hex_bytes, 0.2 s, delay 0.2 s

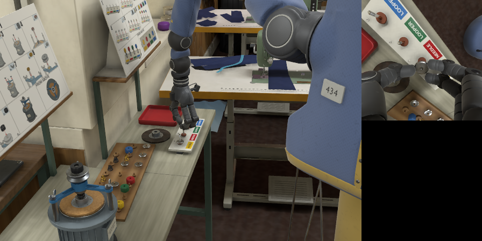R -25 868 1727, 0 100 1, 53 1 -85, 20, tips 0 -24 159, 15 20 160, -15 17 160. Base. Camera 936, -2 44 90, 100 4 0

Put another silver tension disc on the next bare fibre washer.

801803860800800800F7B800800800800800800800800800800800800
